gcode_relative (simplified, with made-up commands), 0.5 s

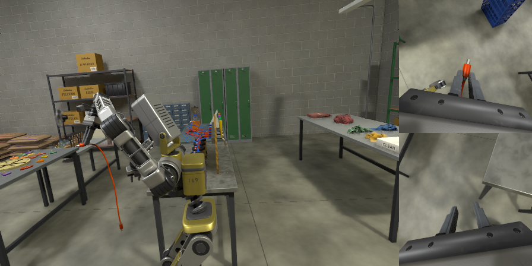R 364 -322 903, 25 -43 -86, -87 -50 0, 36. L 406 112 1278, 32 38 -87, 77 -64 0, 15. Base. Camera -171 1110 1500, 6 -98 -21, -100 -4 -7

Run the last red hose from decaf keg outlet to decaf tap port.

T2 G91 G1 X0.0 Y0.0 Z0.0 A0.0 B0.0 C0.0 S0.1
M100 (base) 10.6 0.0 -0.6
